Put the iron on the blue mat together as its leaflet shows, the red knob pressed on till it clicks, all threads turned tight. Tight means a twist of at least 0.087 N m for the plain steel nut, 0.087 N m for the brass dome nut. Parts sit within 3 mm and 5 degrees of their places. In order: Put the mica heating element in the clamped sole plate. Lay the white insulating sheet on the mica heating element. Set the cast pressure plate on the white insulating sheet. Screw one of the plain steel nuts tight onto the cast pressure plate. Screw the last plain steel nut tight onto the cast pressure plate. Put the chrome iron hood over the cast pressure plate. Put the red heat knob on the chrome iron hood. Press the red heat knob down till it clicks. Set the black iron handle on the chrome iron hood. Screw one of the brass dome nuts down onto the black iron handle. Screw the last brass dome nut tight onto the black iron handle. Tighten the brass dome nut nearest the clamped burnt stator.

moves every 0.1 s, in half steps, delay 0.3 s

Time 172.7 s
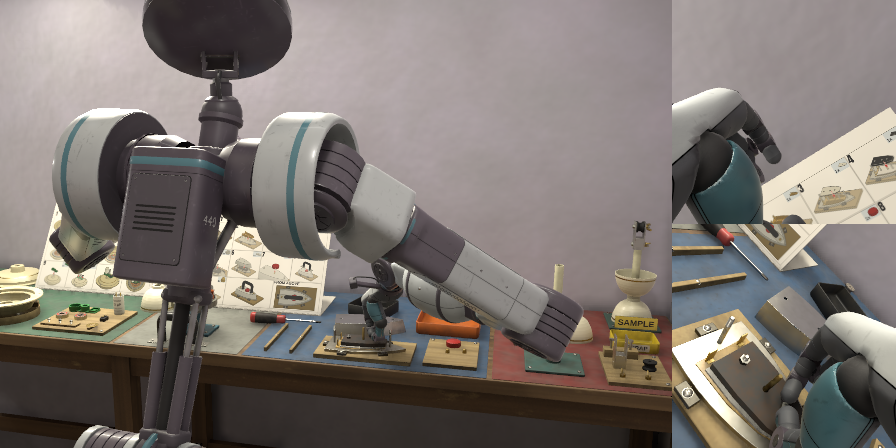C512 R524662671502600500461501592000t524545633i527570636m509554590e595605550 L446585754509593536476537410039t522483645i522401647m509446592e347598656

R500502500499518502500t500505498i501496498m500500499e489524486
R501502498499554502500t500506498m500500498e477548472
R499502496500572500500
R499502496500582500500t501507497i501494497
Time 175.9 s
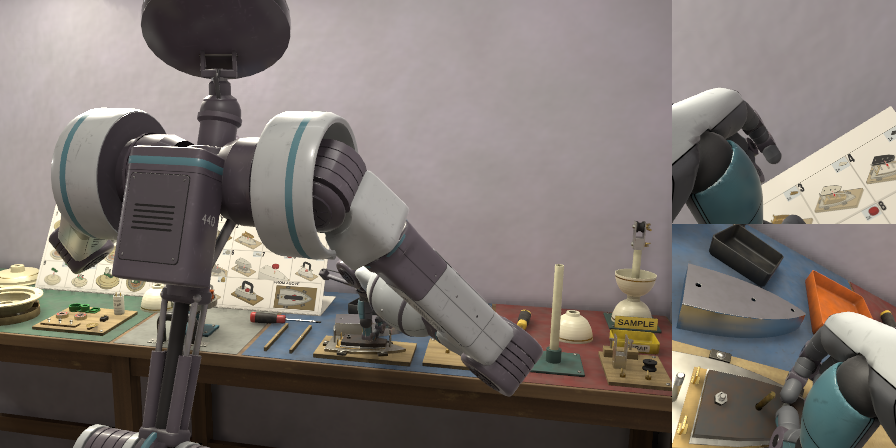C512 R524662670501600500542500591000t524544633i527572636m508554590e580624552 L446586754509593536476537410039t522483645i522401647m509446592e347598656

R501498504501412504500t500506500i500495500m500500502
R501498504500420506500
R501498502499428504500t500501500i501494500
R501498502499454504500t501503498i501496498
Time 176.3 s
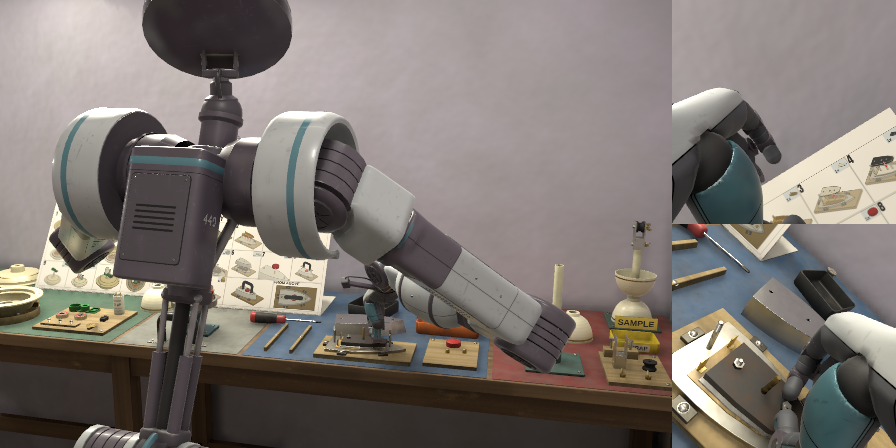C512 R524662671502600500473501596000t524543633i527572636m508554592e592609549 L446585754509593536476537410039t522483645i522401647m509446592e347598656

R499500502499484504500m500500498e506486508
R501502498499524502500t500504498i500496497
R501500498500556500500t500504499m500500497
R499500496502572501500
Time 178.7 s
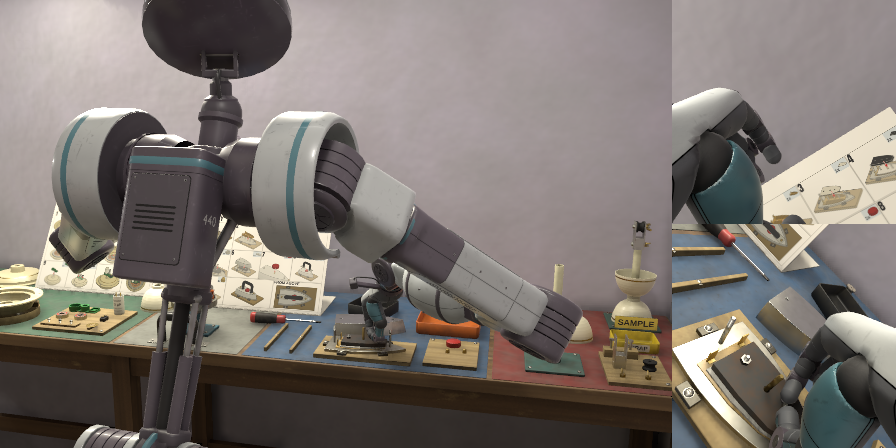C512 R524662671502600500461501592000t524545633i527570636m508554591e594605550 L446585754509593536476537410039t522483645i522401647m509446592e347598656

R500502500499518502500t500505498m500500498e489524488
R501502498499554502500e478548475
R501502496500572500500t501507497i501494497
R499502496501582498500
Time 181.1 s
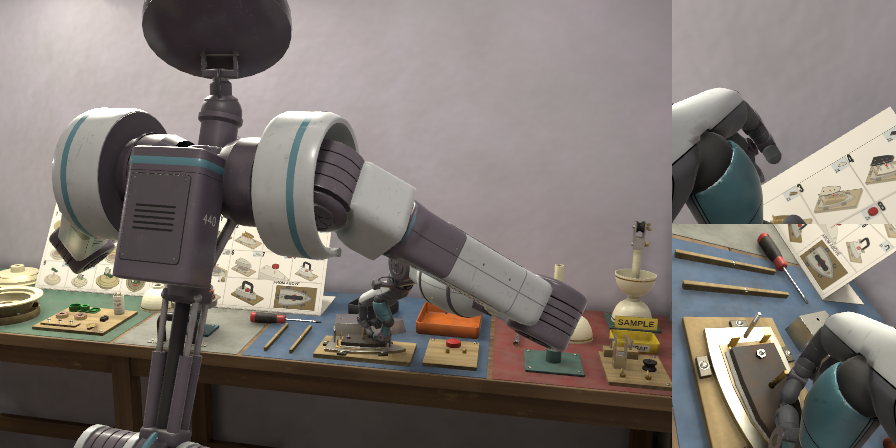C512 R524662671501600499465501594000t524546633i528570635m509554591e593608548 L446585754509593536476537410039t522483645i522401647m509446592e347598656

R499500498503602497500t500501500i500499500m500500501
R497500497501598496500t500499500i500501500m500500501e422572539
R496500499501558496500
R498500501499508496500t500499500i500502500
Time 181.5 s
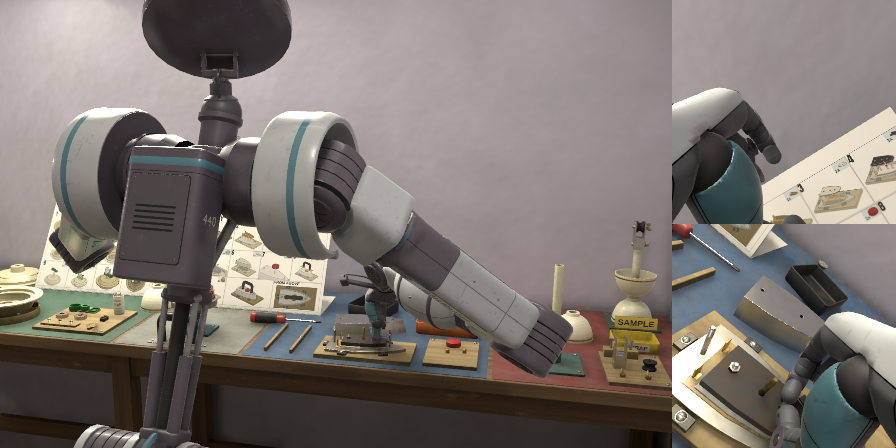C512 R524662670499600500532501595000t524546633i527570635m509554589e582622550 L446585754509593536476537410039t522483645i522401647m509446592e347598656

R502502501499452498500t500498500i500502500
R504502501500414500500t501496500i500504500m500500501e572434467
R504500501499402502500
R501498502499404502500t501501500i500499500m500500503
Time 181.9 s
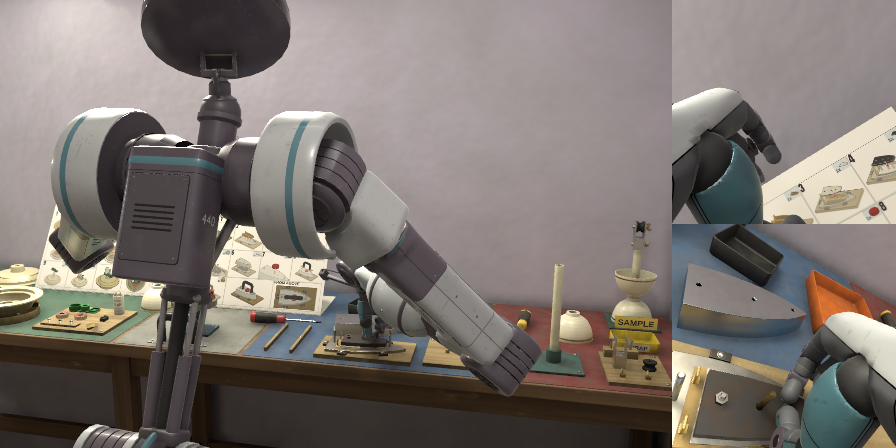C512 R524662670501600499541500591000t524544633i527572636m509554590e579625551 L446586754509593536476537410039t522483645i522401647m509446592e347598656

R500498506501412504500t500506500i500495500
R499498504501418504500
R501498504499428504500t499501500i500495500
R501498502499454504500t500503498i500497498m500500499
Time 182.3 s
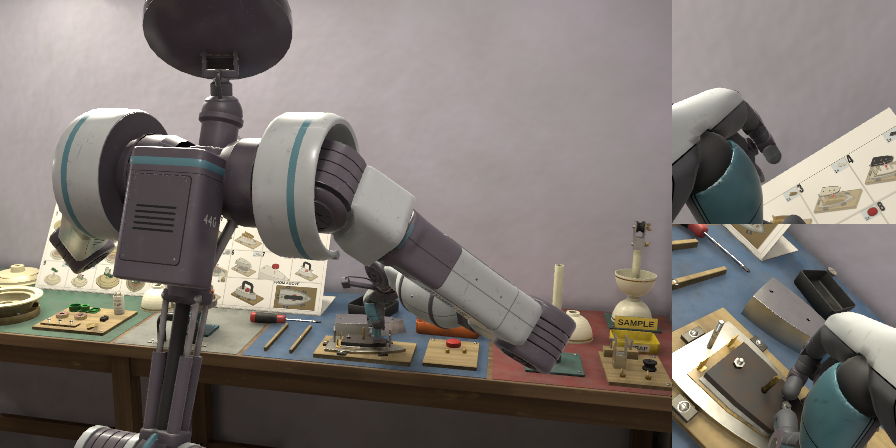C512 R524662670502600500473501596000t525544633i527573636m509554593e592609548 L446585754509593536476537410039t522483645i522401647m509446592e347598656

R501500502499486504500i501497498m500500498
R500502500499526502500t501503499i501496498m500500497
R501500498500558500500t501504499
R499500496500574500500m500500498
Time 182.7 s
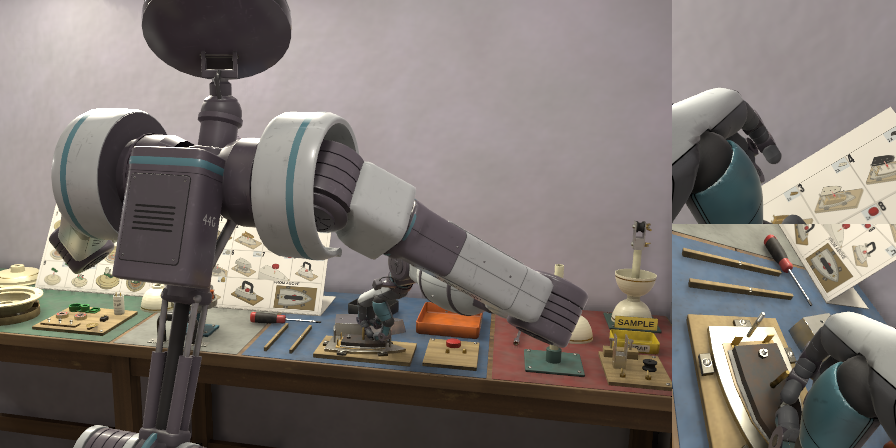C512 R524662671501600500442501581000t524545633i527570636m509554593e595603551 L446585754509593536476537410039t522483645i522401647m509446592e347598656

R499500496502584501500t501505498i501495497m500500498
R499500498502590499500t501505498i501494497e454562501
R497500497501596496500t501506498i501493497
R497500497501604496500
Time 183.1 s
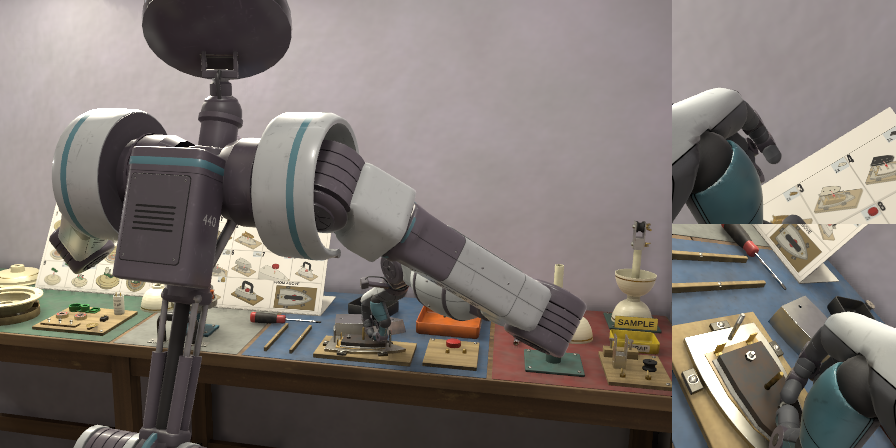C512 R524662670500600499481501598000t524546633i527570636m509554590e591612548 L446585754509593536476537410039t522483645i522401647m509446592e347598656

R496500499501578496500t501507496i501492496m500500499
R496500499501534496500e470524523
Rt502509496i502492495m500500499
hold
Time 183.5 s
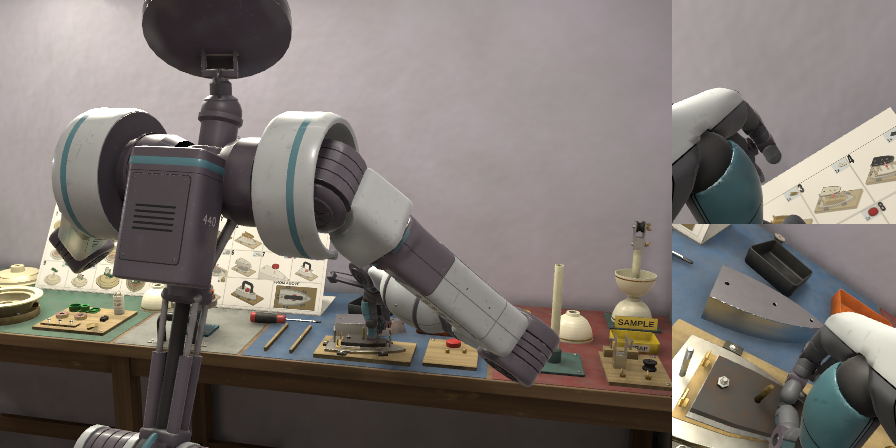C512 R524662670499600500550500587000t524546633i527570636m509554588e577626553 L446585754509593536476537410039t522483645i522401647m509446592e347598656

Rm500500499
Rt500504498i500496498
R498502501500496500500t500499500i499500500m500500501
R498502501498466501500m500500501
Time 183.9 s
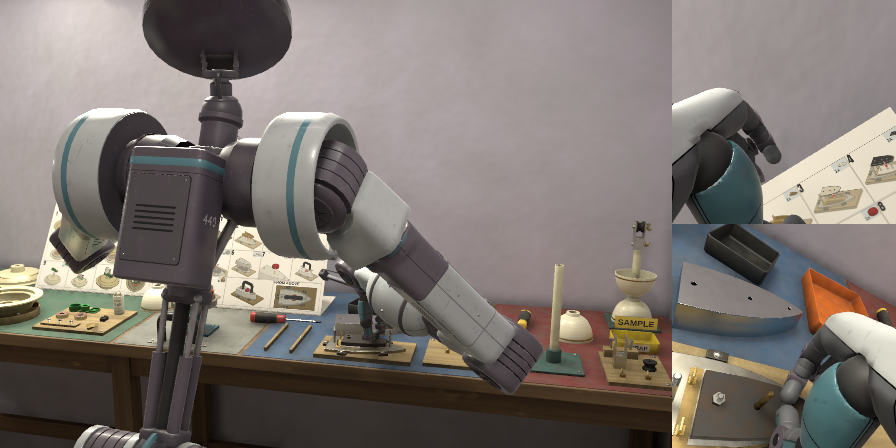C512 R524662669501600500556500583000t524546633i528570636m509554587e576627554 L446585754509593536476537410039t522483645i522401647m509446592e347598656

R499502504498424501500t500498500i500501500
R501500502499404502500t500498500i500501500e575424466
R504500501501402502500t500497500i500502500
R503500503501408504500t501504498i501495497m500500505
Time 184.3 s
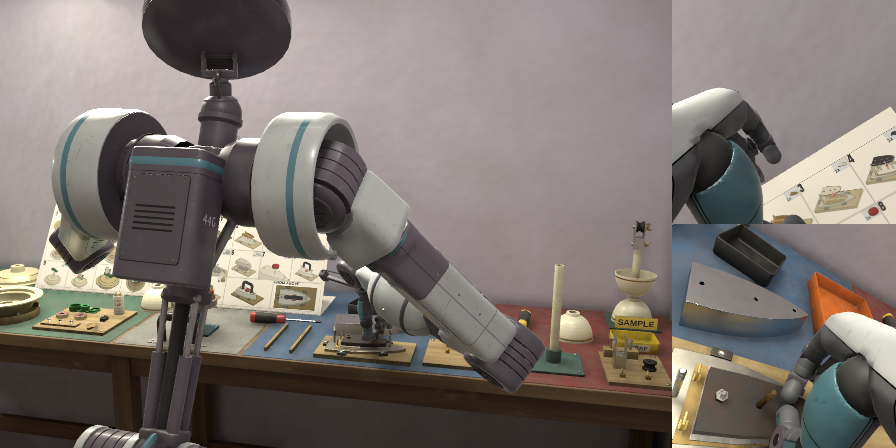C512 R523662670501600499540501591000t524545633i527571636m509554588e582622551 L446586754509593536476537410039t522483645i522401647m509446592e347598656

R501500504499418504500t501506498m500500503
R501498504499424504500i501494497m500500501
R501496504501442504500t500503499i500496498m500500498
R501498502501470504500i501496498
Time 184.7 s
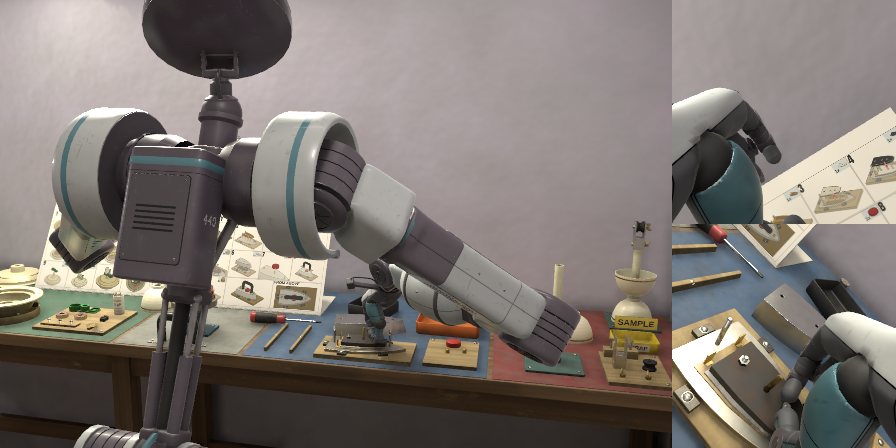C512 R524662670502600499465501594000t524545633i527570635m509554591e594607550 L446585754509593536476537410039t522483645i522401647m509446592e347598656

R499498502499506504500e493514494
R500498500499544502500t500503499e480544477
R501498498500568500500
R501498498501580498500
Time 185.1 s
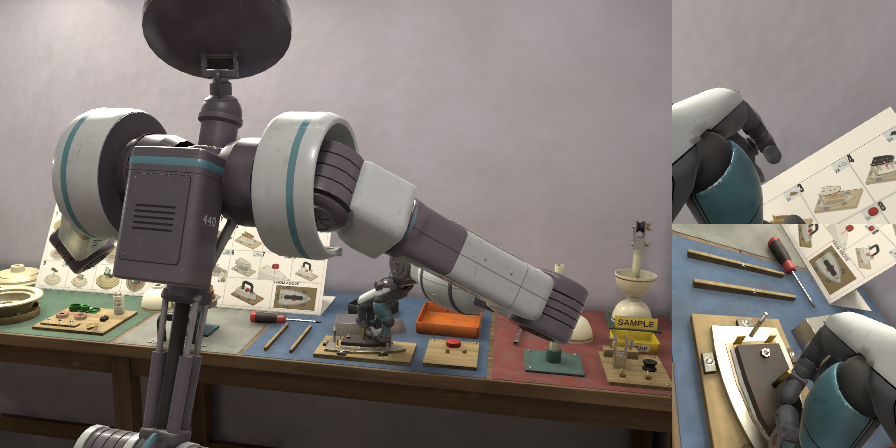C512 R524662671501600500442501581000t525546632i527570636m509554589e595604551 L446585754509593536476537410039t522483645i522401647m509446592e347598656

R499498498502588499500
R499498498503594497500i500497498
R499498498501602496500t500501500i500499500
R499498498501594496500t500499500i500501500
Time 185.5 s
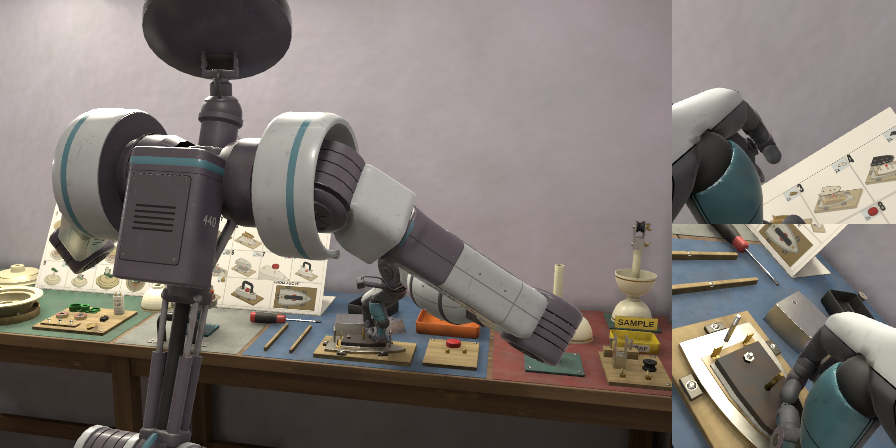C512 R524662670500600499489501599000t524546632i527570636m509554589e588616547 L446585754509593536476537410039t522483645i522401647m509446592e347598656

R498498499501554496500
R498500499501502496500t500498500i500502500e500498506
R499502502499448498500t500498500i500502500e549456481
R503502503498412499500t500496500i499504499m500500501
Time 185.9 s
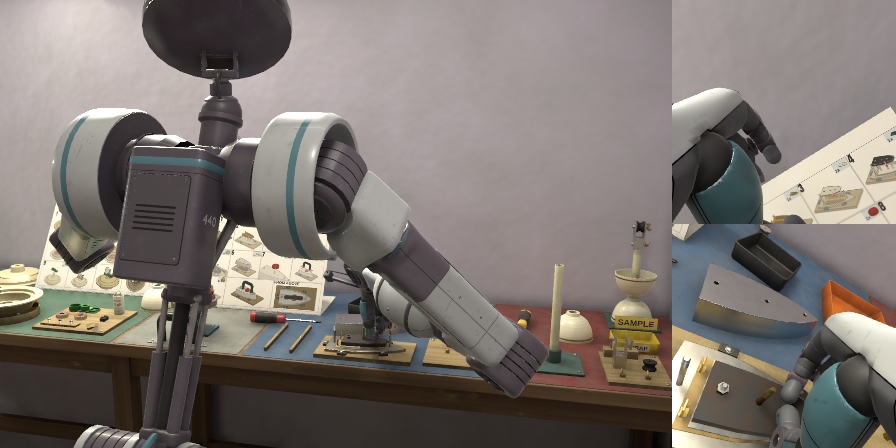C512 R524662670499600500555500584000t524545633i527571636m509554589e574630552 L446585754509593536476537410039t522483645i522401647m509446592e347598656

R505498504499402502500t500498500m500500502
R502500501499404504500t501502501i500497500m500500504
R501498504501412504500t500506501
R501498504501420504500
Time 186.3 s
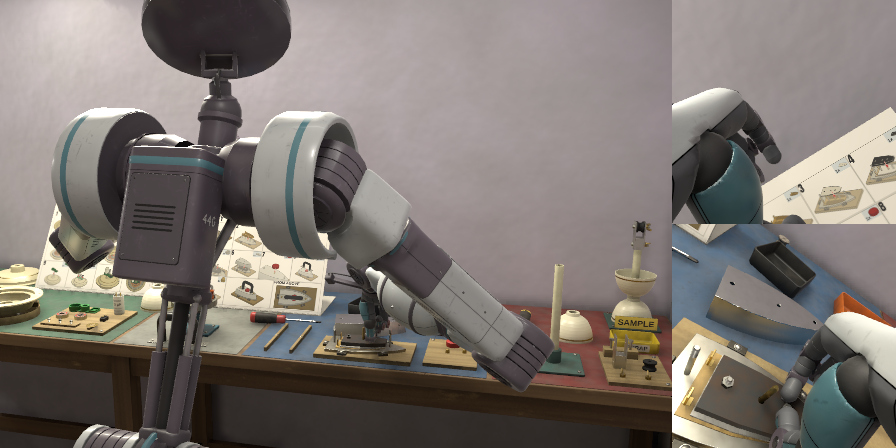C512 R524662670502600499505501600002t524542633i527575635m509554590e586618548 L446585754509593536476537410039t522483645i522401647m509446592e347598656

R501498502499430504500t500500499i501494500
R501500504499456504500t501503498i501496498m500500499
R501502502499488504500m500500498
R501502498499530502500t501505498i501496497m500500497
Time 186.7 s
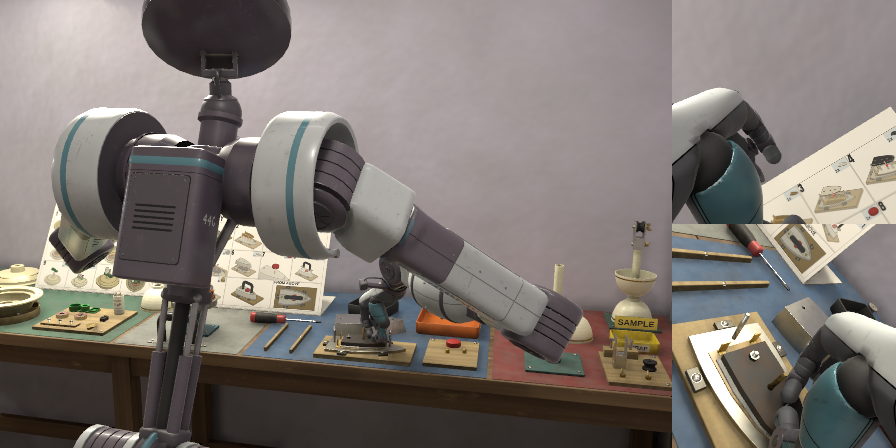C512 R523662670502600500452501588000t524545634i527571636m509554593e594606550 L446585754509593536476537410039t522483645i522401647m509446592e347598656

R501502496500560500500t500506498m500500497
R499500496502576501500i500494497
R499500496502584499500t501506498i501494497m500500498
R499500498501590498500t501505498i501494497e453562505
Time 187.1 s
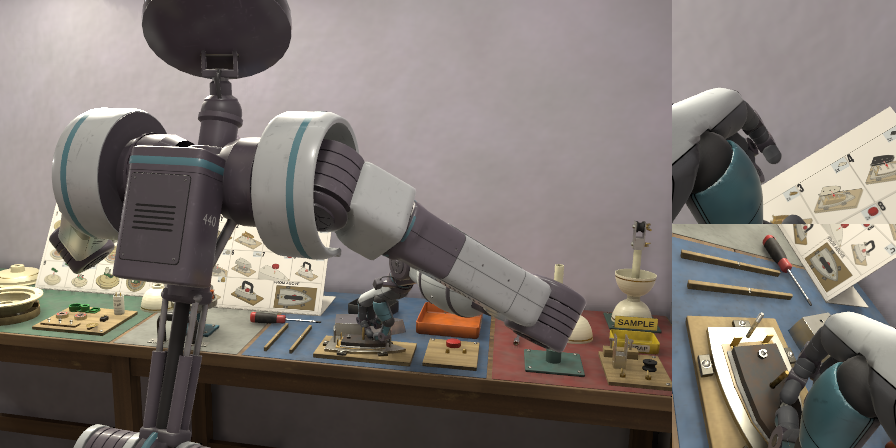C512 R524662671501600499455501589000t524545633i528570636m509554591e593608549 L446586754509593536476537410039t522483645i522401647m509446592e347598656

R499500498501598498500t501502499i501497499m500500499
R497500497501604496500t500499500i501500500m500500501
R497500497501572496500i500501500
R496500499501524496500t500498500i500502500
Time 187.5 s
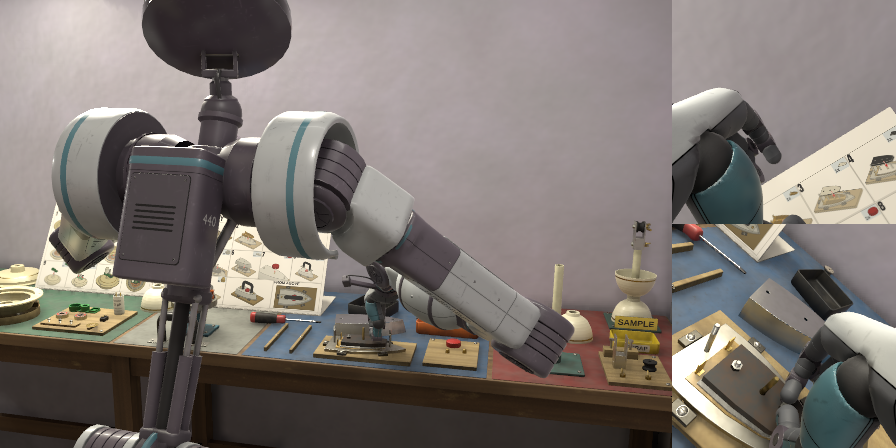C512 R524662670499600499517501599000t524546633i527570636m509554589e583621549 L446585754509593536476537410039t522483645i522401647m509446592e347598656

R501500502499468498500e531472493
R501500502498422499500t500497500i500503500
R504500501500402500500t500497500i499504500
R501500502501402502500t500498500i499503499m500500502
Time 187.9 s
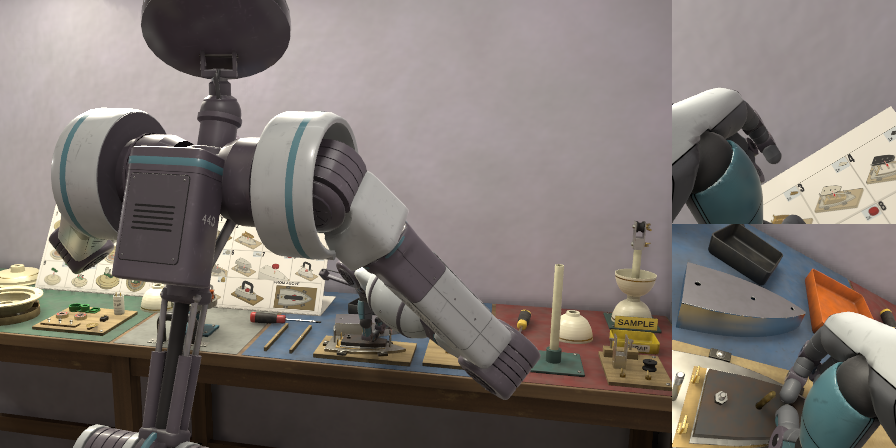C512 R523662670500600499546500589000t524544633i528572636m509554590e577626552 L446586754509593536476537410039t522483645i522401647m509446592e347598656

R501498504501410504500t500505500i500494499m500500503e557426496
R501498504499418504500t500506500i500495500
R501500504499422504500i500495500
R501498502498444506500t500501499i500499499
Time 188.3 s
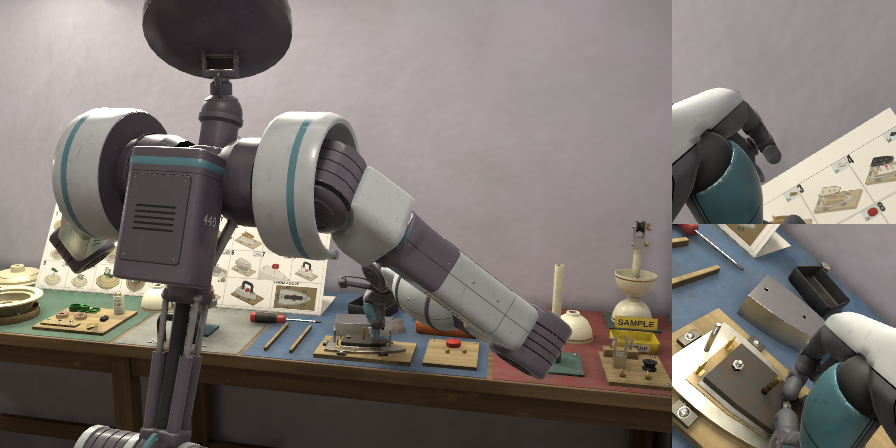C512 R524662670502600500485501599002t524542633i527575636m509554591e591611548 L446585754509593536476537410039t522483645i522401647m509446592e347598656

R503500503499474504500t501503498i501497498m500500499
R501502502499514502500t501503498i501496498m500500498
R501500498500552500500t500503499
R499500496500572500500t500504498m500500498
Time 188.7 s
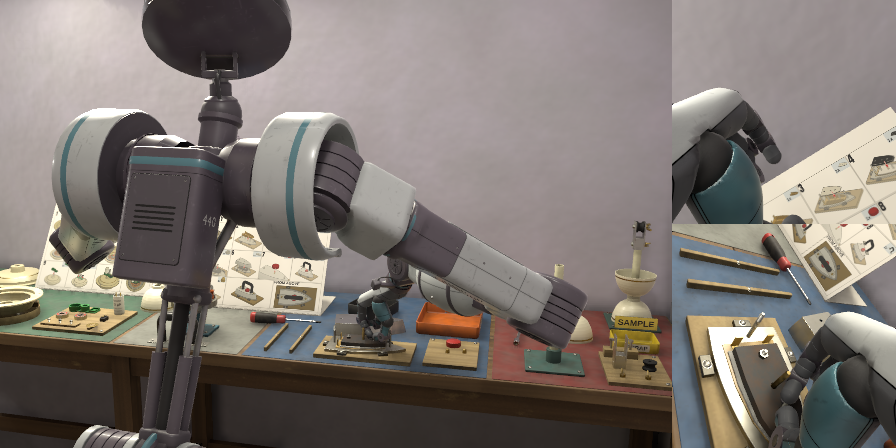C512 R524662671501600500442501581000t524546633i527571636m509554592e595604552 L446585754509593536476537410039t522483645i522401647m509446592e347598656

R499500496502582501500t500505498i500496498m500500498
R499500498502588499500i501495497
R497500497501594496500t501506498i501494497m500500498
R497500497501604496500i501493497e423576534
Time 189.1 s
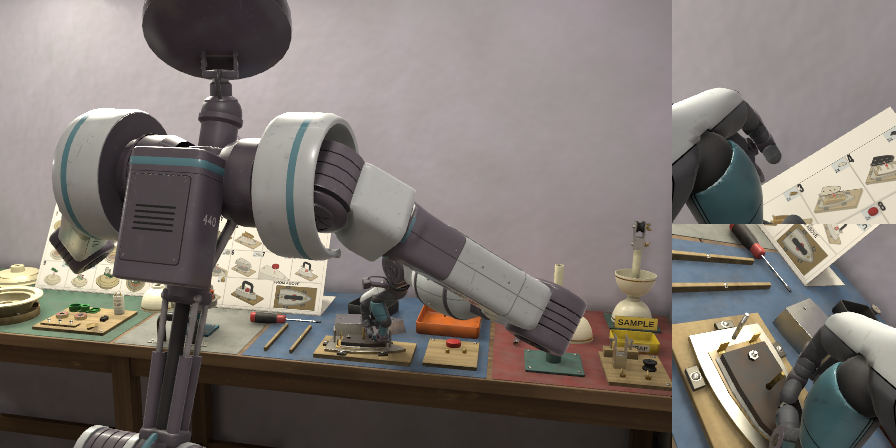C512 R524662671500600499476501597000t524546633i527570636m509554590e591611548 L446585754509593536476537410039t522483645i522401647m509446592e347598656

R497500497501590496500t501506497i501493496
R496500499501548496500
Rt502508496i502491495m500500499
hold
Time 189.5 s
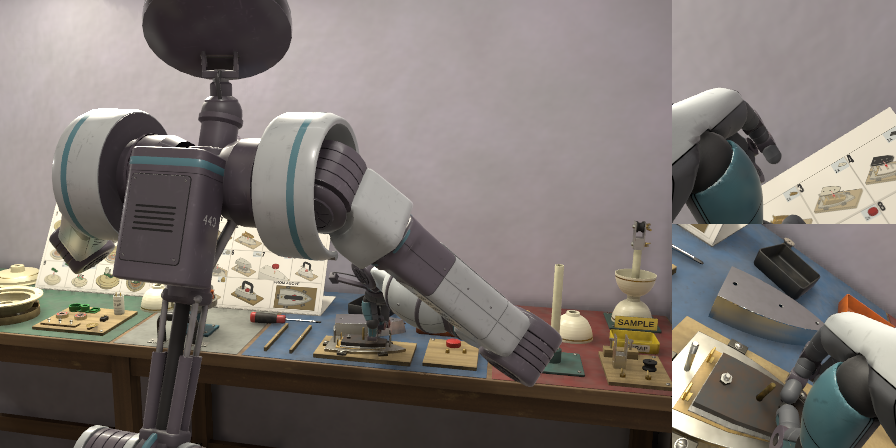C512 R524662670499600500552501586000t524546633i527570636m509554588e577626553 L446585754509593536476537410039t522483645i522401647m509446592e347598656

hold
R498500501500498500500t501505498i501494497
R498500501500488500500t500501500i500499500
R499500502500452500500t500499500i500501500m500500501
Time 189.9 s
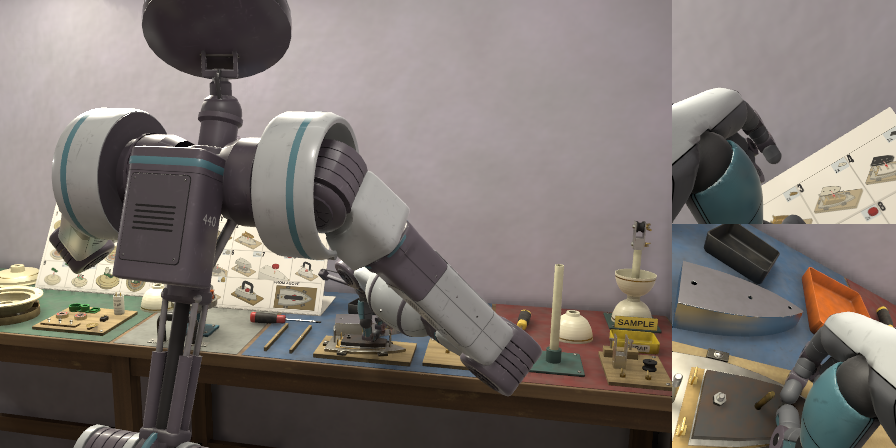C512 R524662669500600500557500582000t524546633i527570636m509554587e576627554 L446585754509593536476537410039t522483645i522401647m509446592e347598656

R499502504500416500500
R501500502499402502500t500498500i500502500e576422470
R504500501499404504500t500501500i500499500m500500505
R505498504501412504500t500502499i500498499
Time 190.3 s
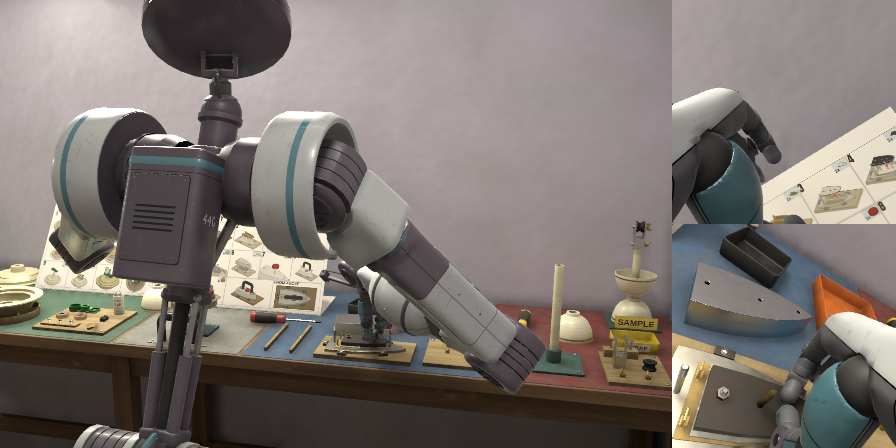C512 R523662670502600499526500597000t524545633i527571636m509554588e583621550 L446585754509593536476537410039t522483645i522401647m509446592e347598656

R501498504501418504500t502514493i502486492m500500501
R501498504499426504500t502514493m500500497
R501498502499452504500i503487492
Rt502514493i503486492m500500496
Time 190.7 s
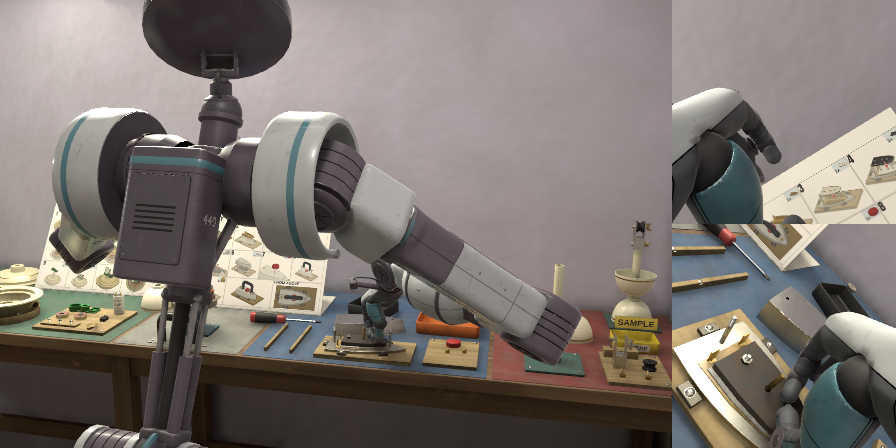C512 R523662670502600500460501592000t524546633i527571636m509554592e594606549 L446585754509593536476537410039t522483645i522401647m509446592e347598656

R502500501499522502500m500500496
R500500500500556500500t501515492i502485491
R501500498500572500500m500500497
R501500498502580499500t501516491i503484490
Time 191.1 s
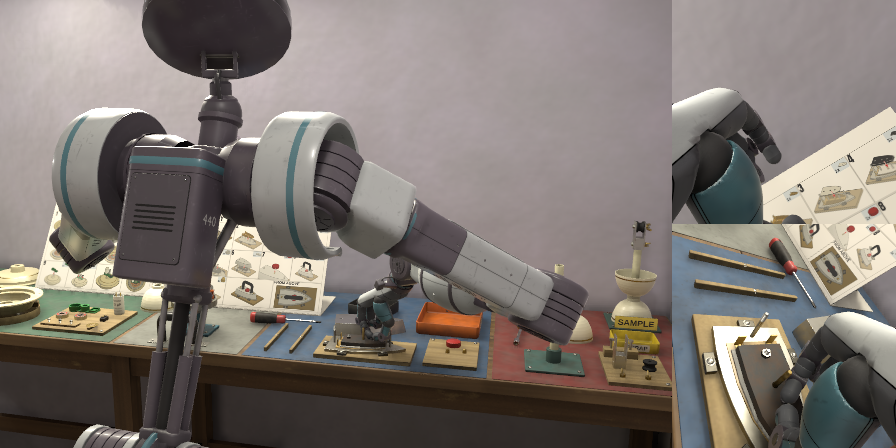C512 R524662671501600499448501585000t525546633i528571636m509554587e595604551 L446585754509593536476537410039t522483645i522401647m509446592e347598656

R501500498502586499500
R499500498501594498500t501508496i501491495e443568516
R499500498501604498500t500499500i497500500m500500501
R499498498501584496500i496502500
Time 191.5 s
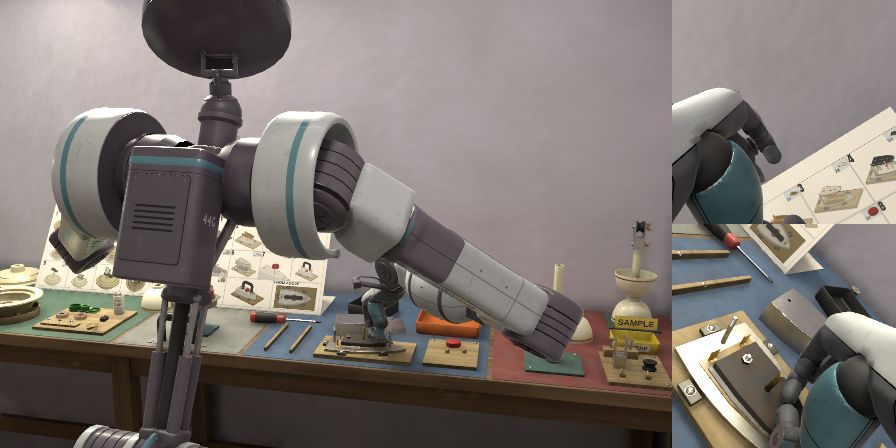C512 R524662670500600500503500600000t524546633i531570636m509554584e589615548 L446585754509593536476537410039t522483645i522401647m509446592e347598656

R499500498499540496500
R500500500499484496500t500498500i499502500e515484500
R504500501499432498500t500498500i499502500
R504500501500406500500t500496500i499504500m500500502
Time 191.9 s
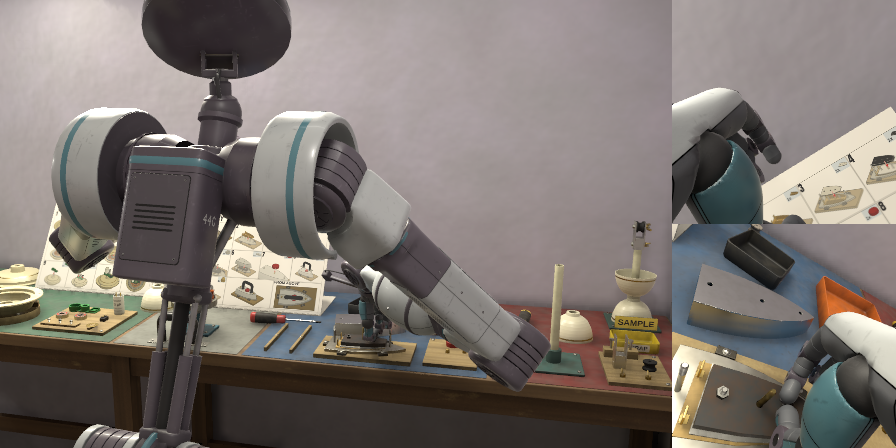C512 R523662670499600500554500584000t524546633i528571636m509554585e577626553 L446586754509593536476537410039t522483645i522401647m509446592e347598656

R501500502499402504500m500500505
R501500504499408504500t500503500i501496499m499500508e559424492
R501498504501416504500t500506500
R501498502501422504500
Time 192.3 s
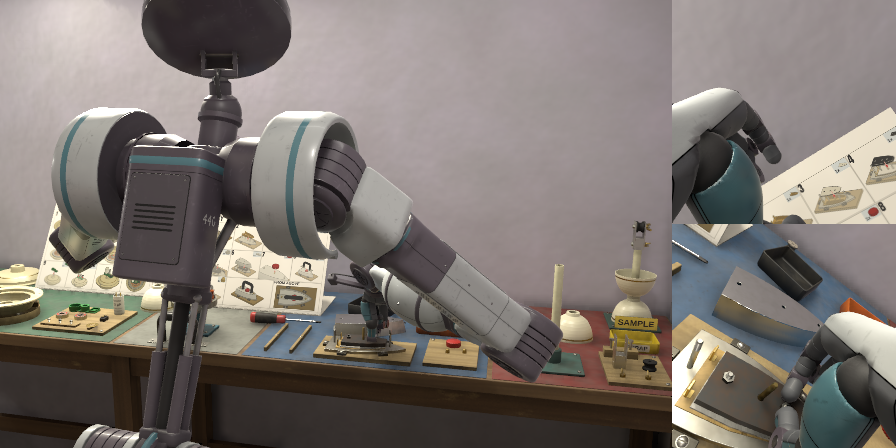C512 R524662670502600499508500600001t524543633i527574636m509554586e589614549 L446585754509593536476537410039t522483645i522401647m509446592e347598656

R501498502499436504500t500499500i500495500
R501500502499464504500t500502498i500497498m500500499
R499502502499498504500t500502498i500497498m500500498e495510496
R500500500499536502500t501505498i501496498m500500497e482544476
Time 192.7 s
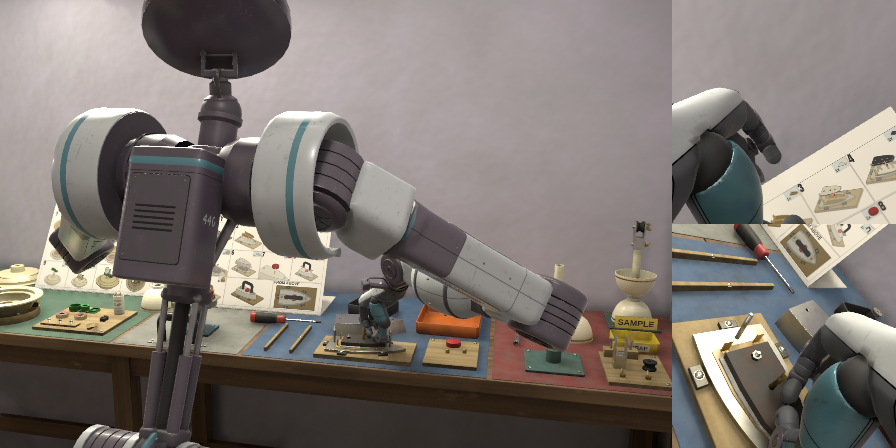C512 R524662671502600500449501586000t524546634i527571636m508554593e596602551 L446585754509593536476537410039t522483645i522401647m509446592e347598656

R501500496500564500500i501496498m500500497
R501500496501578498500t501506498i501495498
R499500496501586498500t501506498i501494497m500500498
R499500498501592498500t501504498i501495498
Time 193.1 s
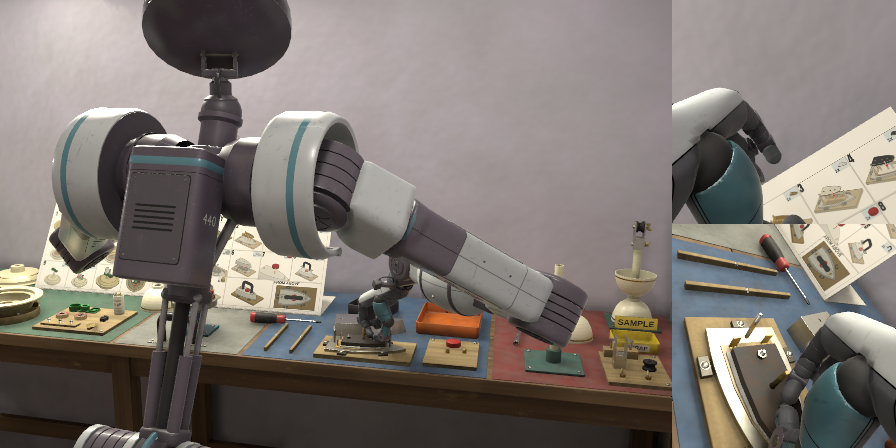C512 R524662671500600499463501593000t524545633i527570635m508554590e593608549 L446586754509593535476537410039t522483645i522401647m509446592e347598656

R497500497501600496500t500501499i500498499m500500501
R497500497501600496500t500499500i500501500m500500501
R497500497501562496500
R498500499501514496500t500499500i500502500
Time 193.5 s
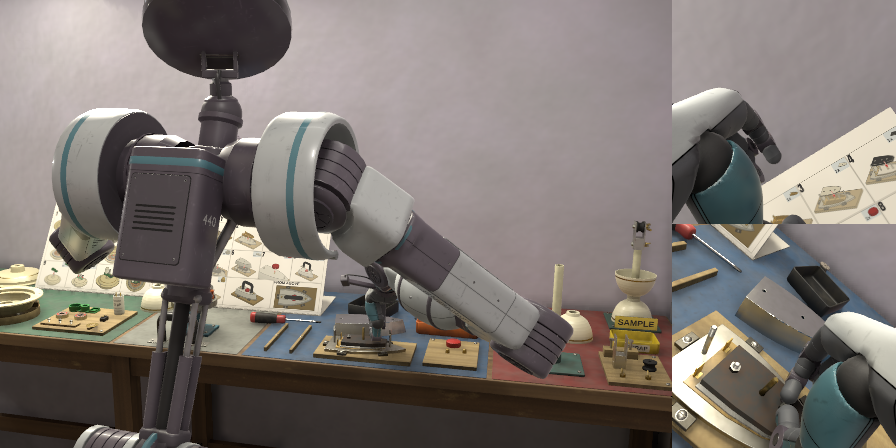C512 R524662670499600499530501595000t524546633i527570636m508554589e582623549 L446585754509593536476537410039t522483645i522401647m509446592e347598656

R499500502501458498500t500498500i500502500e540464485
R501502502498416499500t500496500i499504500m500500502
R504498501499402502500
R501500502499402504500t500501500i500499500m500500503
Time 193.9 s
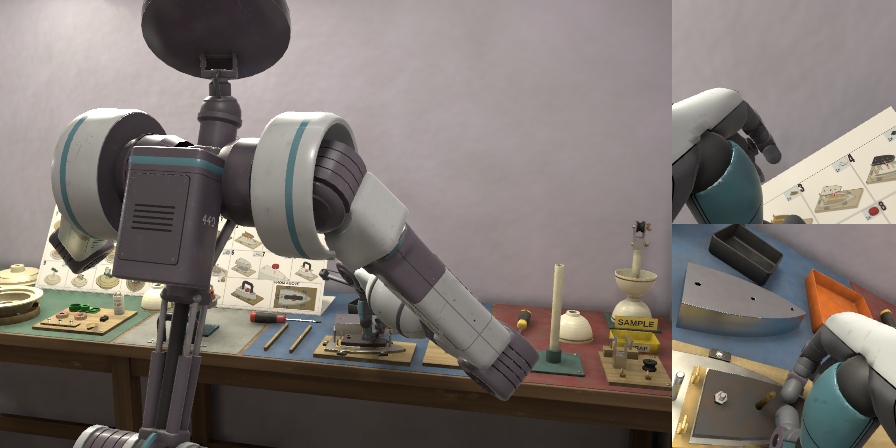C512 R523662670500600500550500587000t524545633i527571636m508554590e578626551 L446585754509593536476537410039t522483645i522401647m509446592e347598656

R501498504499410504500t500506500i500495500
R501498504501418504500
R501500502501426504500t500505500i500494500
R501500502501450504500t500499500i500497500
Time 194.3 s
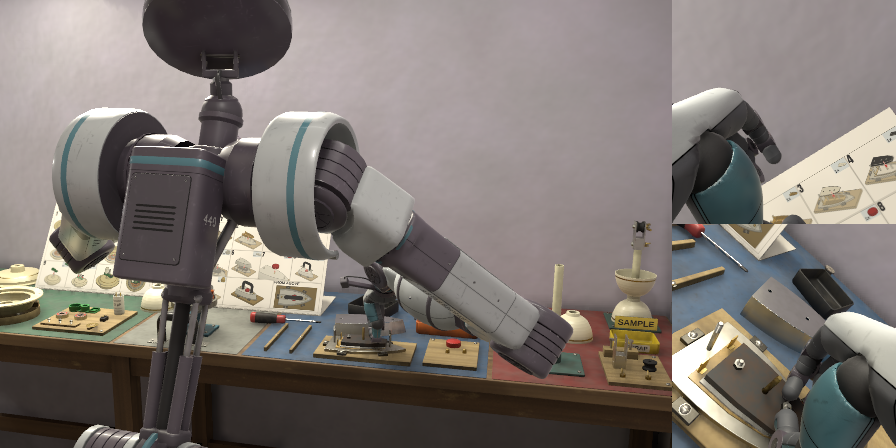C512 R524662670502600499482501598001t524543633i527574636m508554592e591611548 L446585754509593536476537410039t522483645i522401647m509446592e347598656

R501500502499482504500t500502498i501496497m500500499
R502502501499522502500t500504497i501494496m500500498
R501502498500556500500t501505498m500500497
R499500496500574500500t501506498e480536482
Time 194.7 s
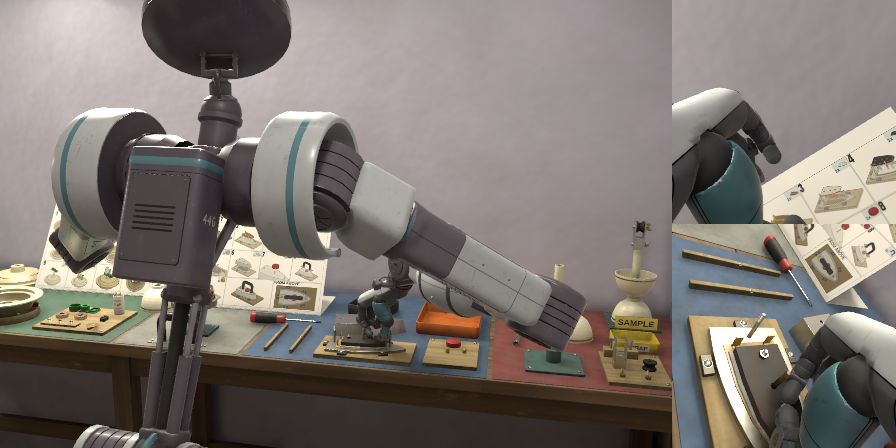C512 R524662671501600500441500581000t524545634i527570637m508554593e594605551 L446585754509593536476537410039t522483645i522401647m509446592e347598656

R499500496500584500500t501507497i501494497m500500498
R499500496501588498500i501493497m500500498
R497500495501596496500
R497500497501604496500t501508497i501492496e421580535
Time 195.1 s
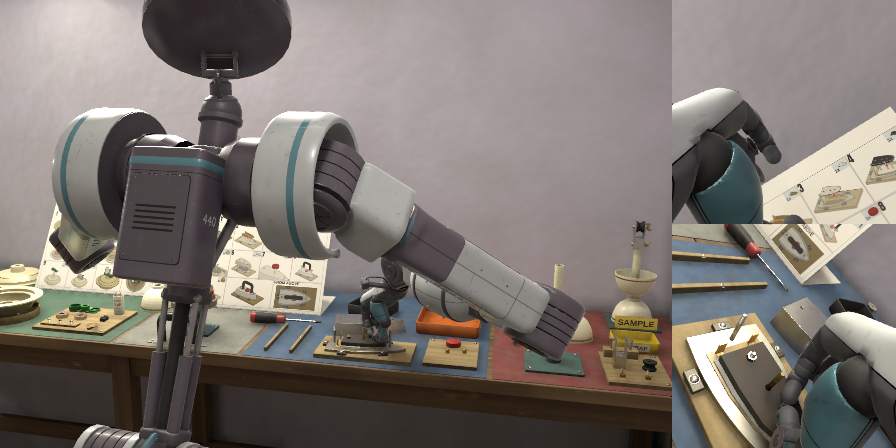C512 R524662671500600499480501598000t524546633i527570636m508554590e590612548 L446585754509593536476537410039t522483645i522401647m509446592e347598656

R497500497501582496500
R496500499501538496500t502509496i502491495m500500499
R496500499501510498500
Rt502510495i502490494
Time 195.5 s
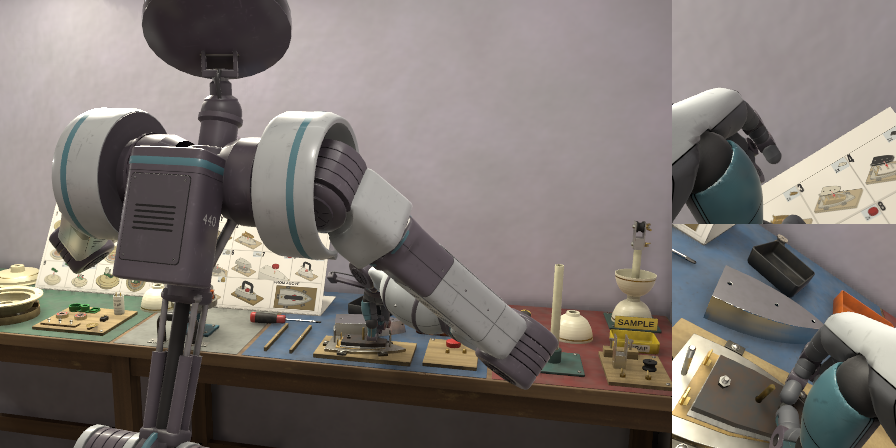C512 R524662670500600500553500585000t524546634i527570636m508554588e576627553 L446586754509593536476537410039t522483645i522401647m509446592e347598656

Rm500500499
R498500501498498499500t501505498i501495498
R498500501498494499500t500499500i501500500m500500501
R498502501500468500500i500501500m500500501
